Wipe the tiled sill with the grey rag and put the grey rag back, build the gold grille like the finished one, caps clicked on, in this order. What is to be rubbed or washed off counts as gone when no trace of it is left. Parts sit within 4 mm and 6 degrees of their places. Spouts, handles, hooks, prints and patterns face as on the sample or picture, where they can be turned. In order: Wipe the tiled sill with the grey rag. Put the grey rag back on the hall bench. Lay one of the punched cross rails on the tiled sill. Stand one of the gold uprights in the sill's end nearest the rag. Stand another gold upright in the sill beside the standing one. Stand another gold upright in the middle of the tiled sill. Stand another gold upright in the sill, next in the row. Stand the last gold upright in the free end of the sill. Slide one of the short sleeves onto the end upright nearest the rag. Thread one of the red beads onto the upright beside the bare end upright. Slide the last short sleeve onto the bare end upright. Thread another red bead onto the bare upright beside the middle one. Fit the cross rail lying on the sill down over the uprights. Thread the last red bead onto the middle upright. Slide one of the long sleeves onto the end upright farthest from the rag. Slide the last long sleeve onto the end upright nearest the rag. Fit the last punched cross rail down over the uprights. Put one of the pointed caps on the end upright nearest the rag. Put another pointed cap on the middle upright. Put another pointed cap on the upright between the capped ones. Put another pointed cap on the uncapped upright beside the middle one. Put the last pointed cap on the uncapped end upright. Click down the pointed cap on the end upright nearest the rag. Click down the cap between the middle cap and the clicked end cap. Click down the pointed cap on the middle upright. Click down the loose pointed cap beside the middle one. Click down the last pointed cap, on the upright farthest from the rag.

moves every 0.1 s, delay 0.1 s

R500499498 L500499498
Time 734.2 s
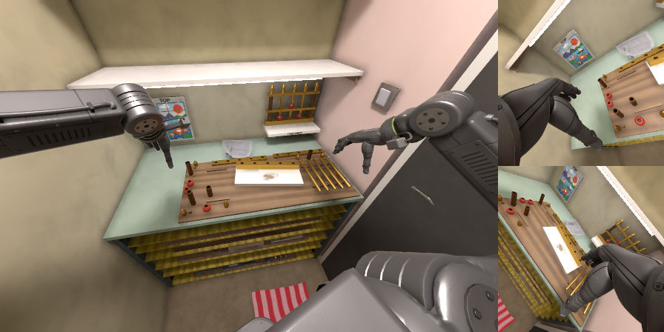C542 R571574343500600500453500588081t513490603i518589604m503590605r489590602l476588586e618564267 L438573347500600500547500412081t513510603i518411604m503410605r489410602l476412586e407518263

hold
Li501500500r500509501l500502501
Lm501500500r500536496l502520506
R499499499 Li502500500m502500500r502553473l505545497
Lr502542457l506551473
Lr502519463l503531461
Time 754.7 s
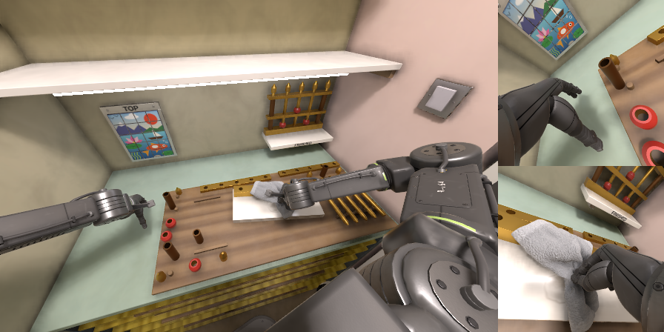C542 R529631349483598505528500596000t513536604i519535603m505548606r491536547l482535543e598555313 L406625330500600500547500412081t513511603i520411604m505410605r492466556l482467550e386546250

R542503501
R540503498
R530503489
R515503481
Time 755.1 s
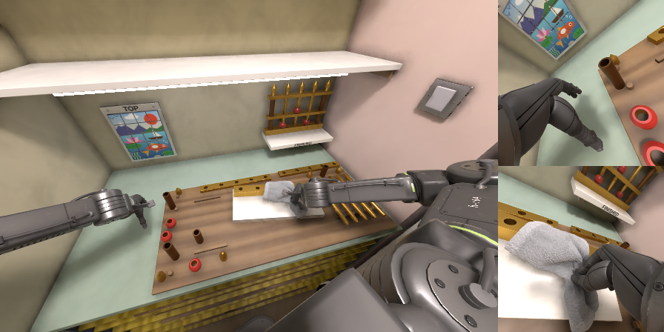C542 R543631349483598505528500596000t513536604i519535603m505548606r491536547l482535543e608556301 L406625330500600500547500412081t513511603i520411604m505410605r492466556l482467550e386546250

R495503481
R479503486
R467503491
R462503494
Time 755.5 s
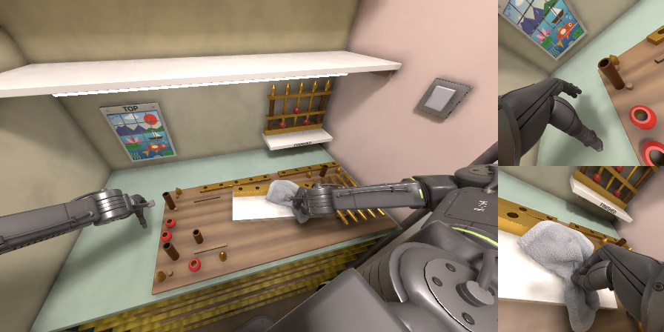C542 R542631345483598506529499596000t513536604i519535603m505548606r491536547l482535543e609556298 L406625330500600500547500412081t513511603i520411604m505410605r492466556l482467550e385546250

R460503496
R459503496
R459503496
R459503496
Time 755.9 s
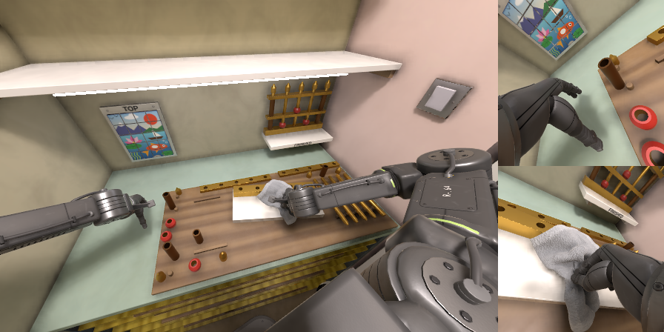C542 R530631343484598506529499596000t513536604i519535603m505548606r491536547l482535543e600556310 L406625330500600500547500412081t513511603i520411604m505410605r492466556l482467550e385546250

R459503496
R461503496e455495534
R467503497e459491529
R476502498e465489522
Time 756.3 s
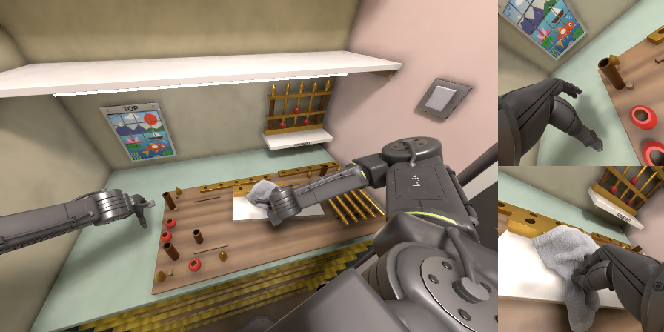C542 R517631342483598505529500596000t513536604i519535603m505548606r491536547l482535543e588557321 L406625330500600500547500412081t513511603i520411604m505410605r492466556l482467550e385546250

R485502499
hold
R497503499
hold
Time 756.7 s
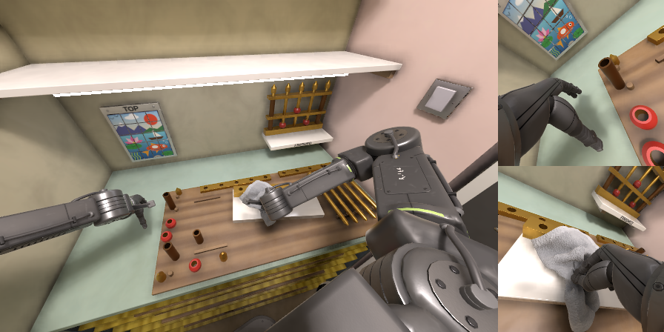C542 R513631342484598506529499596000t513536604i519535603m505548606r491536547l482535543e580554326 L406626330500600500547500412081t513511603i520411604m505410605r492466556l482467550e386546250

hold
R498497502
R497489506
R495474513
R493459520e505480497
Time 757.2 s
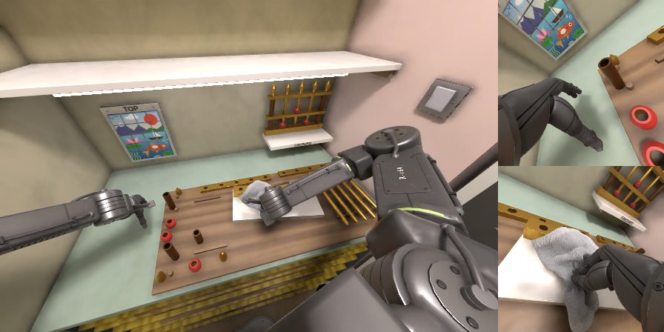C542 R512630342484599505529500596000t513536604i519535603m505548606r491536547l482535543e580554326 L406626330500600500547500412081t513511603i520411604m505410605r492466556l482467550e385546250

R490446526e504474497
R488439530e500468498
R485439537501500500500e493462500
R482443543503500500500i491481486e486465503
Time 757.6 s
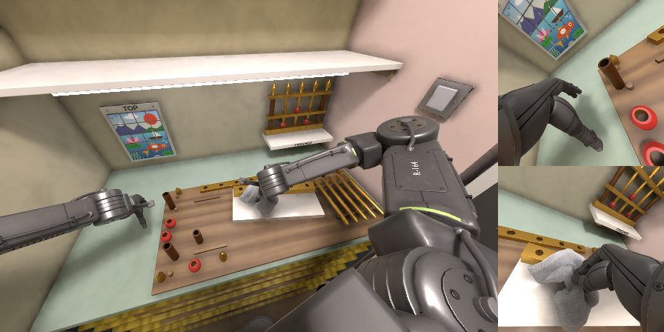C542 R510615350483599505529500596000t513536604i519535603m505548606r491536547l482535543e581546324 L406625330500600500547500412081t513511603i520411604m505410605r492466556l482467550e385546249

R478454551505500500500e477472507
R474465557507500500500e470482511
R471478561509499500500e464490514
R468488564510499500500e458497516
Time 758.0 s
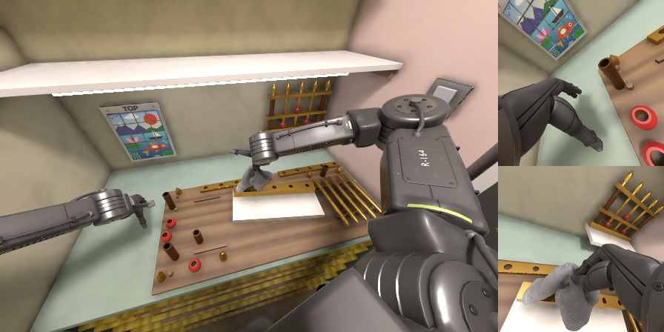C542 R504601363484598508529497596000t513536604i519535603m505548606r491536547l482535543e576537326 L406625330500600500547500412081t513511603i520411604m505410605r492466556l482467550e385546249

R467495565511499501500
R467498565511500501500
R467500565512500501500
R468503564512500501500
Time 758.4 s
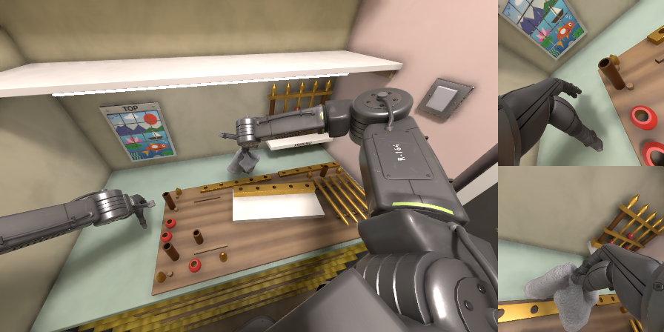C542 R494597384483597517528488595000t513536604i519536603m505548606r491536547l482535543e563536331 L406625330500600500547500412081t513511603i520411604m505410605r492466556l482467550e386546249

R471513559511499500500
R476526551509499500500
R483540538e458534504
R490551525504500501500e463536503
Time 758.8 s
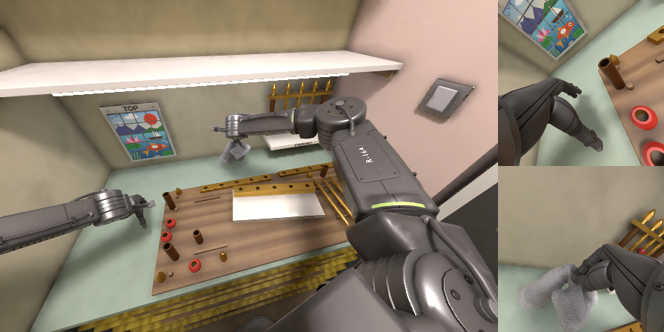C542 R484599405483595527528478594000t513536604i519536603m505548606r491536547l482535543e547543334 L407625329500600500547500412081t513511603i520411604m505410605r492466556l482467550e386546249

R495558516
R497560512
R498558509
R499553507
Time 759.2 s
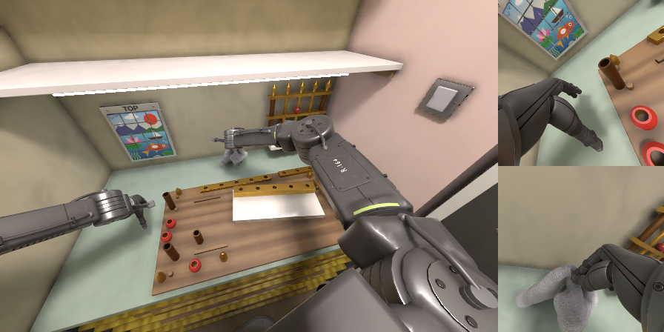C542 R480616414482594531528475593000t513536604i519536603m505548606r491536547l482535543e537554334 L407625329500600500547500412081t513511603i520411604m505410605r492466556l482467550e386546249

R500546504
R501539501
R501530499
R501522498
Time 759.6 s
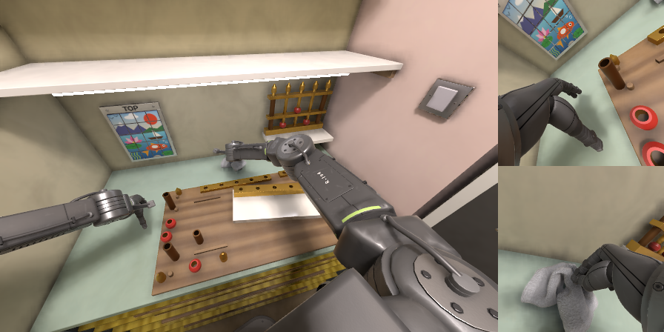C542 R479630417482593531528475593000t513536604i519536603m505548606r491536547l482535543e530565332 L407625329500600500547500412081t513511603i520411604m505410605r492466556l482467550e386546249

R501513497
R501507498
R501502498
hold
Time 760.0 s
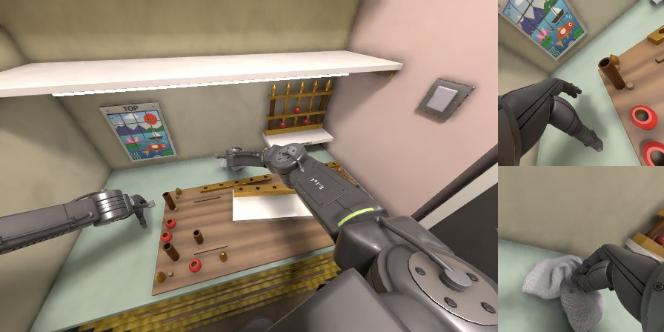C542 R479637417482593531528474593000t513536604i519536603m505548606r491536547l482535543e528570331 L407625329500600500547500412081t513511603i520411604m505410605r492466556l482467550e386546249

hold
Rt509544463m498472481
Rt506535476i495489493m499480488r500500501l500500501
Rt501508495i500507500m500498496r500498503l501499502
Rt500484501i502521502m501511499r500499505l501498506
Rt499480501i501520501m501512499r500499504l500499503
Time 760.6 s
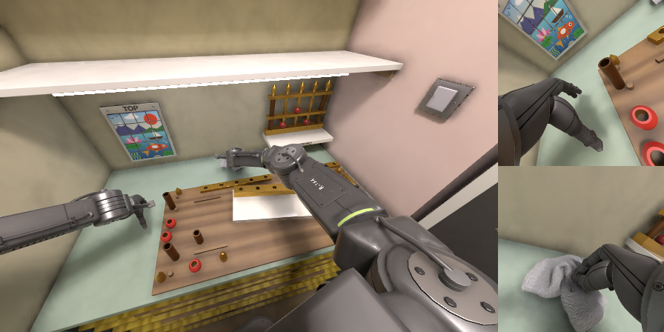C542 R479637417482593531528474593000t513536604i520537604m505548606r491536548l481535543e527570331 L407625329500600500547500412081t513511603i520411604m505410605r492466556l482467550e386546249

Rt499478501i501520501m501512500
Rt499484500i498514500m500506500r500500502l500500501
Rt499490499i499504500m500501500
R501498498t500491499i499502500m500500501r500500502
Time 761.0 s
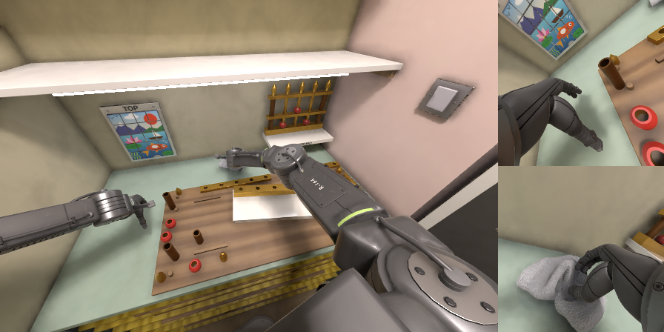C542 R479637417482593531528474593034t513516604i520562605m505563605r492535552l482534547e527570330 L407625329500600500547500412081t513511603i520411604m505410605r492466556l482467550e386546249

R501493498t500491499i500503500m500503500l500500501
R501485497t500493500l500500501e502487504
R501469495t500498501i500500501m500499500r500499501l501499502
R503456492500499499500t501519499i500491499m500490498r500499500l501500500
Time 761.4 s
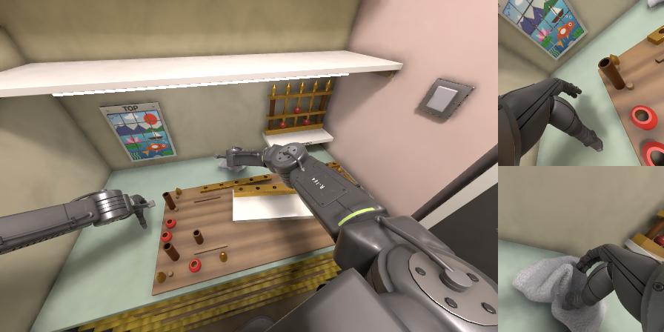C542 R479637417482593531528474593045t513507603i520565605m505564605r492535554l482533548e528568331 L407625329500600500547500412081t513511603i520411604m505410605r492466556l482467550e386546249

R506451485498496498500t503539491i499481496m499481494r500500498l501500498
R508456477495492496500t500500501i500503500m500505501r500500501l500500501
R511472465492487493500t499490502i501509501m500510502l500500501
R512491455490483491500t499483504i501512502m501513503e538475501 Le501502502
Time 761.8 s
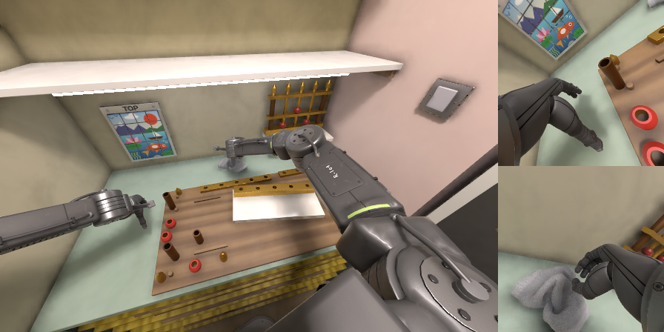C542 R481622413483594529524475594012t514530601i519554604m505553602r492534554l482533548e537557334 L407625329500600500547500412081t513511603i520411604m505410605r492466556l482467550e386546249

R512506448489481490500e534481499
R510514444488480490500t500497500
R507518444488480490500
R504519446489480490500
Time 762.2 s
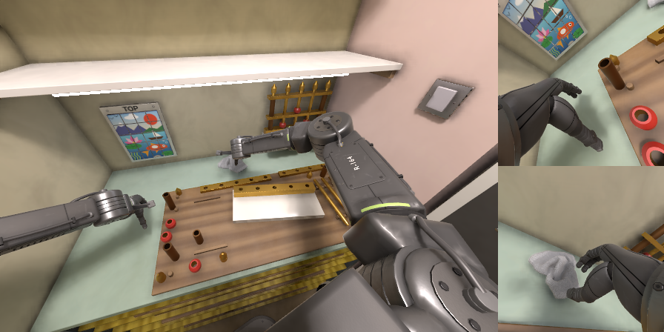C542 R484622398488598517504484599041t513513605i520566605m506566605r492534556l482533550e549550334 L407626329500600500547500412081t513511603i520411604m505410605r492466556l482467550e386546249

R502520454490482491500e512506499
R501520464491484492500e508508499
R500518475493488494500
R500514485495492496500
